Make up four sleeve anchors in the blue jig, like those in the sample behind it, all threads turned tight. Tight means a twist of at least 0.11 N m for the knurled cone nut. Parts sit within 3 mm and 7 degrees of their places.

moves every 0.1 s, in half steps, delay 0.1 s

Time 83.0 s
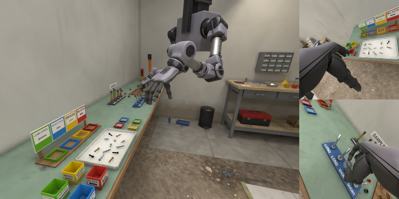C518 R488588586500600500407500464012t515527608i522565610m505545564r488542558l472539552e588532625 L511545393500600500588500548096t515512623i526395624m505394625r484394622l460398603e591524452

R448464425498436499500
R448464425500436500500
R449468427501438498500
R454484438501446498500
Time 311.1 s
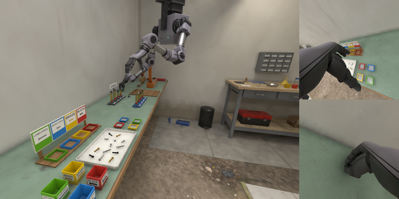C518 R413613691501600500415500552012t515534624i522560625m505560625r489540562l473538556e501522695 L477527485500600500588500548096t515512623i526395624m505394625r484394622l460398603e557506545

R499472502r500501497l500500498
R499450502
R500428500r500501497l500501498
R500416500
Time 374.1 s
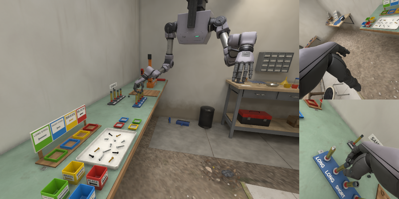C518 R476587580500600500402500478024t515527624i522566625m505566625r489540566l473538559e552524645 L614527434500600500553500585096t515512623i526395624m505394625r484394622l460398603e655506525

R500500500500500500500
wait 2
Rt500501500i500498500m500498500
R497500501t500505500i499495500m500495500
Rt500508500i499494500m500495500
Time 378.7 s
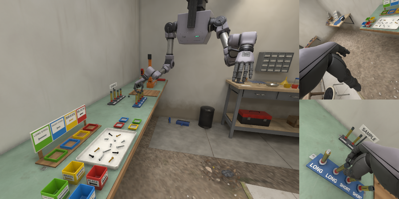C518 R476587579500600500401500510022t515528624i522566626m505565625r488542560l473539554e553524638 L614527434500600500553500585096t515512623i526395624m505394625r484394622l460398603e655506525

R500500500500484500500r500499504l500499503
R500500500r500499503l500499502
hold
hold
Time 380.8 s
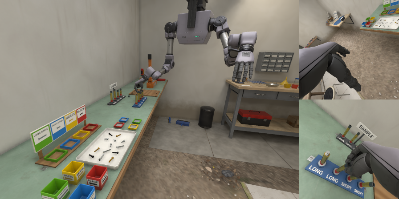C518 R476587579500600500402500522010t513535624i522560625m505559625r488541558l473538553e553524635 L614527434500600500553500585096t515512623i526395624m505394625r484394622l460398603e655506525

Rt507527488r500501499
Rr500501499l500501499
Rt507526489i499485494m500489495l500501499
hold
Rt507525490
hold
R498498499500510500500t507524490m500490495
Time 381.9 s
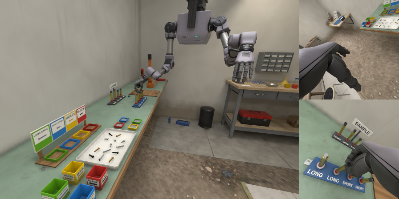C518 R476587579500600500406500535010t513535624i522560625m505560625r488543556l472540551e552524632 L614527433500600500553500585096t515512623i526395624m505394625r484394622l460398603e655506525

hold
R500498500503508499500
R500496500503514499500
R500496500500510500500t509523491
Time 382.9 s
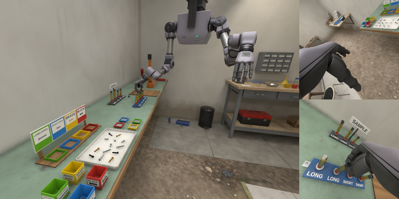C518 R476587579500600500409500541012t513534624i522561626m505561625r488543556l472540551e551524630 L614527434500600500553500585096t515512623i526395624m505394625r484394622l460398603e655506525

R500500500t501500499i500501499m500501499
hold
Rt501499500i500501500m500501500
hold
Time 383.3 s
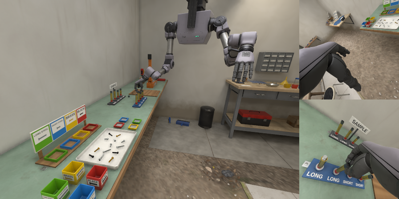C518 R476587579500600500409500542015t513532624i522563625m505562625r488543556l472540551e551524630 L614527434500600500553500585096t515512623i526395624m505394625r484394622l460398603e655506525

Rm500499500
Rm500499500
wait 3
R500502500
hold
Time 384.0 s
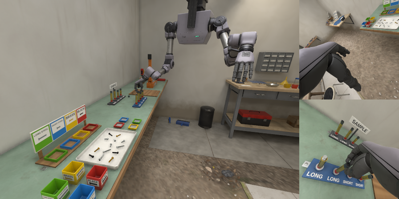C518 R476587579500600500409500542016t513532624i522564626m505561625r488543556l472540551e551524630 L614527434500600500553500585096t515512623i526395624m505394625r484394622l460398603e655506525

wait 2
Rt500495500i500504500m500504500r500499502l500499502
R500498500t501492500i501507500m500508500r500499505l500499504
R500496500t501491501i501508500m500510501r500499505l500499505
R500494500r500499505l500499505
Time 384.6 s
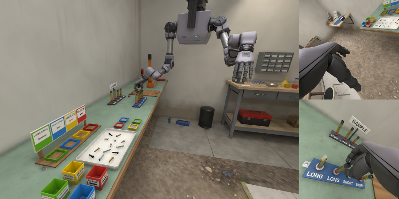C518 R476587579500600500409500542024t514527624i522567626m505565625r488542558l472539553e551524630 L614527434500600500553500585096t515512623i526395624m505394625r484394622l460398603e655506525

R500484500m500503500r500499505l500499504
R499472502500502500500t501499500r500499504l500499503
R494456513500506500500r500499503l500499502
R481450530500510500500m500501500
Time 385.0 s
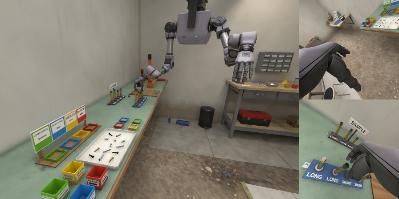C518 R475583579500600500409500542035t514522625i523572626m505572625r489541564l473538558e551524630 L614527434500600500553500585096t515512623i526395624m505394625r484394622l460398603e655506525

R462482561500516500500
R445522585500522500500
R442544596502522501500
R439548597502522501500
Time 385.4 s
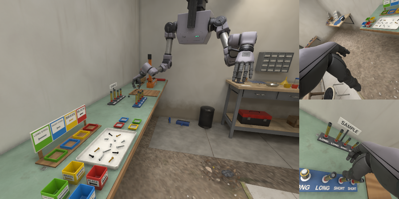C518 R468580591500600500415500552036t515522624i523572626m505573625r489540566l473537559e544524638 L614527434500600500553500585096t515512623i526395624m505394625r484394622l460398603e655506525

R439548597500522500500
R438546599500524500500
R438546599500524500500
R443548592500522500500
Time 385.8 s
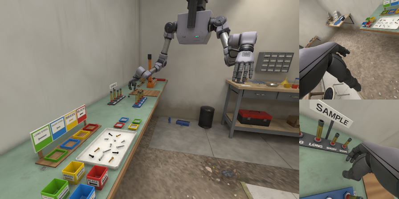C518 R455590612500600500425500566036t515522624i523573626m505573625r489540566l473537559e532521650 L614527434500600500553500585096t515512623i526395624m505394625r484394622l460398603e655506525

R453552575500518500500
R466554556502516501500
R482544528502512501500
R495532509499508502500
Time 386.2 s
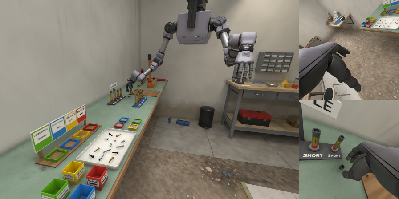C518 R444601629501600500435500576036t515522624i523573626m505573625r489540566l473537559e522518651 L614527434500600500553500585096t515512623i526395624m505394625r484394622l460398603e655506525

R499522502
R502510501
R500504500
hold
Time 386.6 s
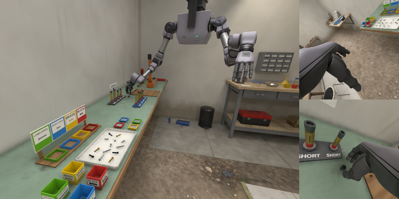C518 R444606630500600500438500579036t515522624i523573626m505573625r489540566l473537559e521519648 L614527434500600500553500585096t515512623i526395624m505394625r484394622l460398603e655506525

hold
hold
R499512497t500504500i500496500m500496500
R499524496t500507500i499492500m500493500
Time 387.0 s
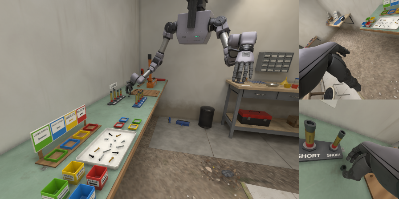C518 R444607630500600500438500579036t515522624i523572626m505572625r489540566l473537559e521519647 L614527434500600500553500585096t515512623i526395624m505394625r484394622l460398603e655506525

R499530496t500510500i499490500m500490500
R500530500t500504500i499494500m500495500
R500518500t500504500i499494500m500495500
Rt500504500m500496500
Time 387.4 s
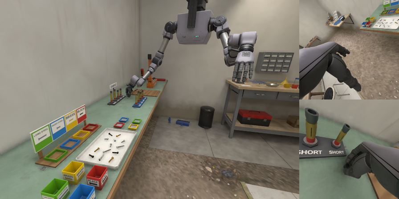C518 R443613630500600500438500579018t515530624i522563626m505563625r489540566l473537559e520519641 L614527434500600500553500585096t515512623i526395624m505394625r484394622l460398603e655506525

Rt500502500i500498500m500499500
Rt500504499i500497499m500498499
R500500500501500498500t501509497i500495498m500496498r500500497l500500498
Rt501508497
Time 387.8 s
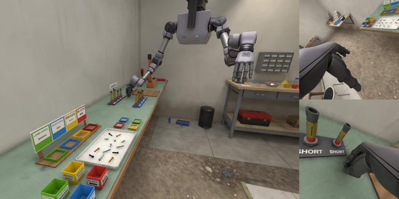C518 R443613630500600500438500579013t515532624i522560626m505561625r489540566l473537559e520519640 L614527434500600500553500585096t515512623i526395624m505394625r484394622l460398603e655506525

Rt501508498i500494499m500496499r500500497l500500497
R500498500t501510497i499493498m500495498r500500497
R500488500l500500498
R499476502r500500497l500500498
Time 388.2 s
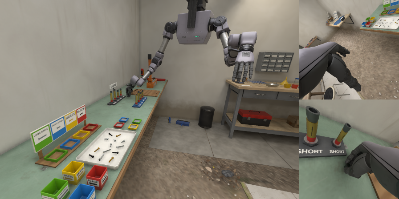C518 R443613630501600500438500579011t515533624i521559626m505560625r489540561l473537556e519519640 L614527434500600500553500585096t515512623i526395624m505394625r484394622l460398603e655506525

R499472502r500501497l500500498
R500472500
R501482498r500501498l500501498
hold
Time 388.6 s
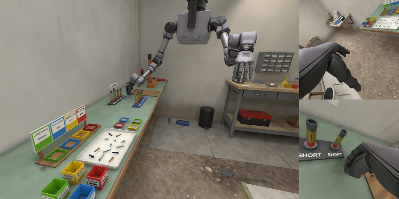C518 R443607630501600500438500579011t515533624i521559625m505560625r488541558l473537554e521519646 L614527434500600500553500585096t515512623i526395624m505394625r484394622l460398603e655506525

hold
Rr500501499l500501499
B501501500
B506507500
Rt502511497r500501499l500501499 B516517501
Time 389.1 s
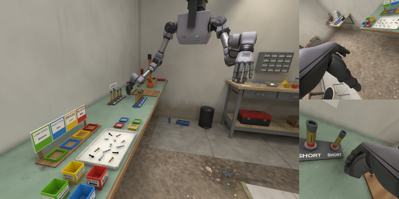C518 R443607630501600500438500579011t515533624i521559625m505560625r488542557l473539552e521519646 L614527433500600500553500585096t515512623i526395624m505394625r484394622l460398603e655506525

B526528501
B534537501
B536539501
B535537501
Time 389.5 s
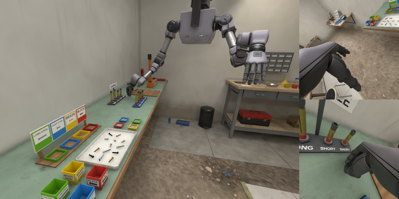C518 R448607612501600500438500578011t515533624i521559625m505560625r488543556l472540551e525519632 L620527417500600500553500585096t515512623i526395624m505394625r484394622l460398603e659506511

B527530501
B518520501
B507508500
hold
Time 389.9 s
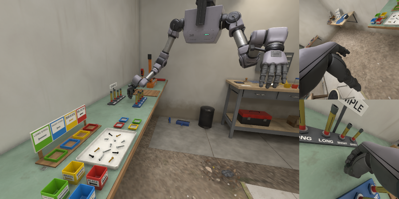C518 R453607596501600500438501578011t515533624i521559625m505560625r488543556l472540551e529519614 L625527401500600500553500585096t515512623i526395624m505394625r484394622l460398603e664506493

hold
Rt501510497m500496499
hold
hold
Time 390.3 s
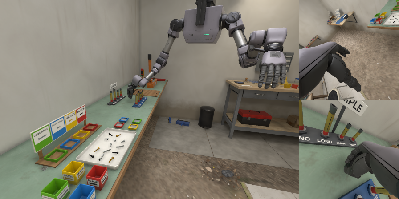C518 R452607597501600500438500578011t515533624i521559625m505560625r488543556l472540551e529519614 L624527402500600500553500585096t515512623i526395624m505394625r484394622l460398603e664506493

R500498500500498500500
R499494496500492500500t502509497
R498490493500484500500t502509498i500494498
R498484495500470500500t502508498m500497498
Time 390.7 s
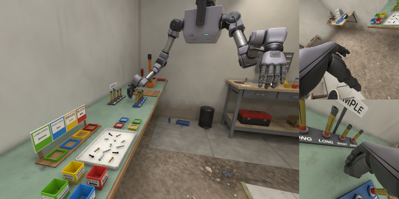C518 R452606597501600500435500576011t515533624i521559625m505560625r488543556l472540551e530519615 L624527402500600500553500585096t515512623i526395624m505394625r484394622l460398603e664506493

R499478496500456500500
R504474495500446500500t501509498m500497499
R505472491498440499500
R506474487498438499500t501510497
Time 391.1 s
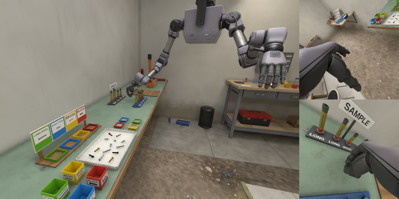C518 R452601595501600501413500549012t515532624i521559625m505560625r488543556l472540551e533518625 L624527402500600500553500585096t515512623i526395624m505394625r484394622l460398603e664506493

R510474484498434499500
R511476480500436500500t501508498i500495499m500497499
R512480479497438501500t501507498i500496499r500500501
R512482477497436501500l500500501
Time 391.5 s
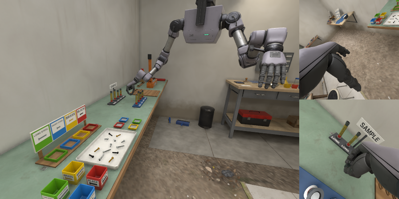C518 R454596592500600501400500503012t515533624i522559626m505560625r488543556l472540551e535514638 L624527402500600500553500585096t515512623i526395624m505394625r484394622l460398603e664506493

R513482479498436499500t501506499m500498499
R512482477498436499500t501505499r500499501
R510482476500438500500r500499502l500499501
R512482477500436500500t501505499i500497499m500499499l500499502
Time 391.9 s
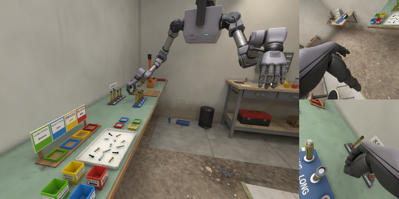C518 R457592587500600500410500457012t515532625i521559626m505560625r488542557l472540552e533509647 L624527402500600500553500585096t515512623i526395624m505394625r484394622l460398603e664506493

R512480477499434497500t501504499r500499502
R512482479501436498500r500499502l500500502
R512482477500436500500t501505499
R512482477498436499500t501506498m500498500
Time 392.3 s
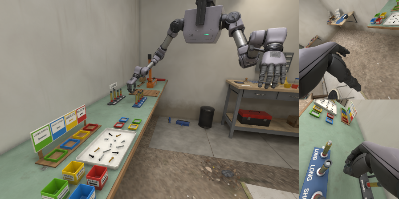C518 R460588582500600501440500420013t515532625i522559626m505560625r488541560l473539554e527503651 L624527402500600500553500585096t515512623i526395624m505394625r484394622l460398603e664506493

R512480477501436498500t500507498i500496499r500500499l500500499
R512480477501436498500r500501499
R513482475501434498500
R510482476501436498500m500497498r500501499l500500499
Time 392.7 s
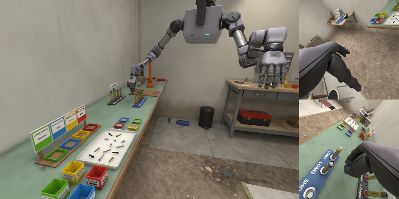C518 R463584576499600500484500401012t515533624i522559626m505560626r488542559l473539554e517497651 L624527402500600500553500585096t515512623i526395624m505394625r484394622l460398603e664506493

R512480477501436498500
R513480475499434497500
R512482477501436498500
R512482477501436498500t502507498i500495498m500497499
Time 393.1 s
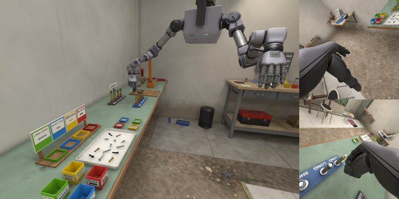C518 R465580571499600499531500405012t515533624i522559626m505560625r488542558l473539553e510497644 L624527402500600500553500585096t515512623i526395624m505394625r484394622l460398603e664506493

R514482477501436498500t502508498r500500499
R512482477501434498500l500501499
R513484475503434499500t501509497i500494498r500500498
R513488475503436499500t501510497m500496499l500501499
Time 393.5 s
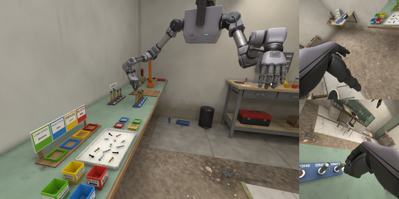C518 R468576566500600499572499431012t515533624i522559625m505560625r488542557l472540552e507501632 L624527402500600500553500585096t515512623i526395624m505394625r484394622l460398603e664506493

R515494475503436499500r500501499l500500499
R513508479503438499500t502511497i499493498m500495498l500500499
R509518486503444499500
R504520493503456499500t501510497m500496498
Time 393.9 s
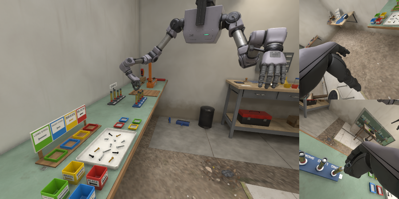C518 R470576562500600499594500465011t515533624i521559625m505560625r488543556l472540551e507507614 L624527402500600500553500585096t515512623i526395624m505394625r484394622l460398603e664506493

R501514498502470501500
R500510500502482501500t501509498i500494498
R502508501502492501500
Rt501508498m500497499
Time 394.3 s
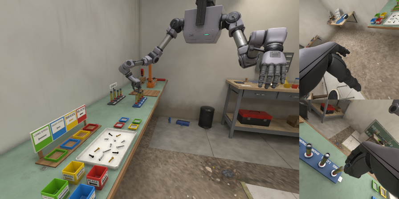C518 R471579561501600499600499490011t515533624i521559625m505560625r488543556l472540551e509508603 L624527402500600500553500585096t515512623i526395624m505394625r484394622l460398603e664506493

R500502500502498501500i500495499
R500500500t501507498i500496499m500498499
Rt501506498l500500501
R499502502t501505499i500496499r500499501
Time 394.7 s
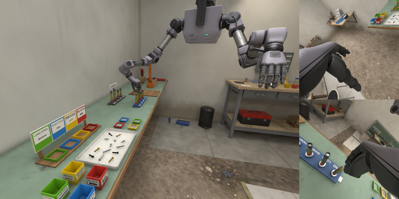C518 R471579561500600500600500491012t515533624i521559626m505560625r488543556l472540551e509508602 L624527402500600500553500585096t515512623i526395624m505394625r484394622l460398603e664506493

R499512502t501504499i500497499m500499500r500499502l500499502
R501520503503502499500t501506499i500496499m500498500r500499502
R502522501
R500518500t500505499m500498499
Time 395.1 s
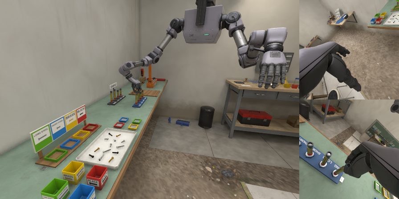C518 R471582561501600501600499490012t515532624i521559626m505560626r488542558l473539553e509508600 L624527402500600500553500585096t515512623i526395624m505394625r484394622l460398603e664506493

R500512500t500504499i500497499r500500501l500500501
Rt500503499m500499499r500499502
R500500500t500502499i500498499r500499503l500499502
Rl500499502
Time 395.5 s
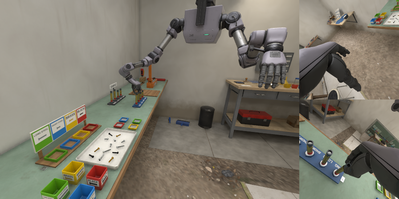C518 R471584561501600501600499490013t515532625i521559626m505560625r488541560l473539554e509508598 L624527402500600500553500585096t515512623i526395624m505394625r484394622l460398603e664506493

R500500500499502502500t501505499
R500500500499518502500t501508498i500496499m500498499
R502500501497540501500t501511497i500494498m500496499r500501498l500501498
R501500503497570501500
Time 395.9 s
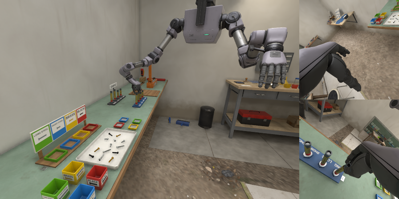C518 R471585561500600501598500481012t515533624i521559626m505560625r489541561l473538556e510509600 L624527402500600500553500585096t515512623i526395624m505394625r484394622l460398603e664506493

R501502503499596502500t502509497r500501497
R502500501500606500500t502509498r500501497l500501498
R503500499498606499500t502508498i500496499
R503500499498606499500r500501498l500501498
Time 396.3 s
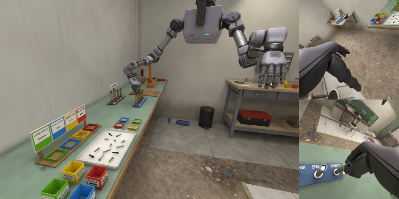C518 R472585561500600502564501423011t515533624i521558625m505560625r488543557l472540553e511508622 L624527402500600500553500585096t515512623i526395624m505394625r484394622l460398603e664506493

R503502499497610501500t502508498m500497499r500500499
R503502499497604501500t502507498
R503500499497598501500t502506499i500497499m500498499r500499501
R501500498499598502500t501505499l500499501
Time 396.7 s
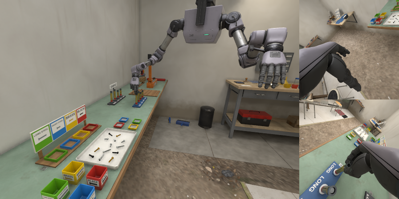C518 R472585561501600501491501400012t515533624i521559626m505560625r488543556l472540551e521507640 L624527402500600500553500585096t515512623i526395624m505394625r484394622l460398603e664506493

R501502496499598502500r500499502l500499502
R499502496499600504500
R499502496501606504500m500499499r500500502
R499500497501608503500l500500501
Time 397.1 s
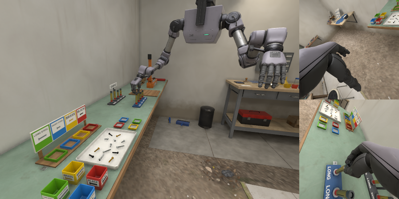C518 R472585560501600500427501432012t515532625i521559625m505560625r488542558l472539553e538515638 L624527402500600500553500585096t515512623i526395624m505394625r484394622l460398603e664506493

R499500497501610503500t501504499r500500501
R496502499501610503500t502506498m500498499
R497502497501608503500t502507498m500497499
R498500499502608501500i500496499r500500499l500500499
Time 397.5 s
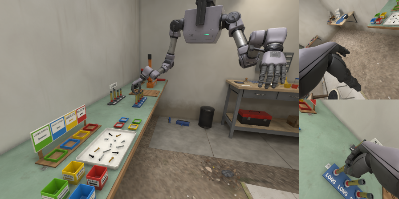C518 R471585560501600499400501506012t515532624i521559625m505560625r488542559l472539554e549522622 L624527402500600500553500585096t515512623i526395624m505394625r484394622l460398603e664506493

R498500499502608501500t502510497i500495498m500496499r500501498l500500498
R498500499502608501500t502511497i500494498m500495499
R498500499503610499500r500501498l500501498
R497500501503608499500
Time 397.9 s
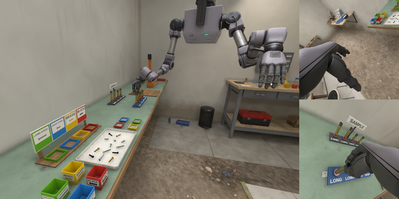C518 R471585560500600498434501576011t515533624i521559625m505560625r488543558l472539552e546523602 L624527402500600500553500585096t515512623i526395624m505394625r484394622l460398603e664506493

R497500503503608499500
R499498502503580499500
R500498500503538499500t502509498i500495499m500497499r500500499
R502500501503510499500t502508498
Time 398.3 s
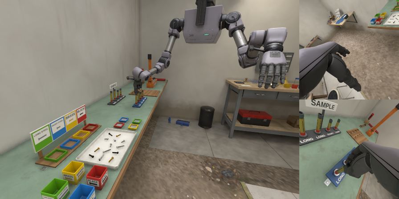C518 R470585560499600499494501600011t515533624i521559625m505560625r488543557l472540551e533519587 L624527402500600500553500585096t515512623i526395624m505394625r484394622l460398603e664506493

Ri500496499
Rt501506499m500498499r500500501
R503500499500498500500t500503499i500498499m500499499r500500501
R504498499500496500500t500501500i500500499m500499500r500500499
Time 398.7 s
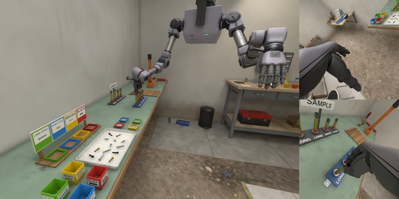C518 R470585560500600500495500600012t515532625i521559626m505560625r488543556l472540551e532518586 L624527402500600500553500585096t515512623i526395624m505394625r484394622l460398603e664506493

R504498499498490499500t500499500i500501500m500501500r500500499
R503500499500482500500
R500500500500464500500t500499500i500501501m500501500
R500500500500442500500t500499500i500502500m500502500
